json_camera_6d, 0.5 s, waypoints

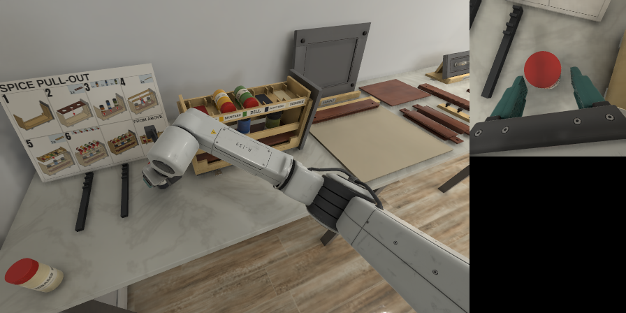R -217 54 563, -44 27 86, 67 -53 52, 68. Base. Head -20 46. Camera 503, 0 -69 -72
{"arm": {"position": [-0.217, 0.054, 0.563], "rotation": [-0.598, -0.800, -0.050, 0.670, -0.534, 0.516], "gripper": 0.068}, "base": [0.000, 0.000, 0.000], "head": [-0.349, 0.803]}

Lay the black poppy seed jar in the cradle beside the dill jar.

{"arm": {"position": [-0.221, 0.056, 0.571], "rotation": [-0.597, -0.801, -0.052, 0.671, -0.533, 0.516], "gripper": 0.031}, "base": [0.000, 0.000, 0.000], "head": [-0.350, 0.804]}
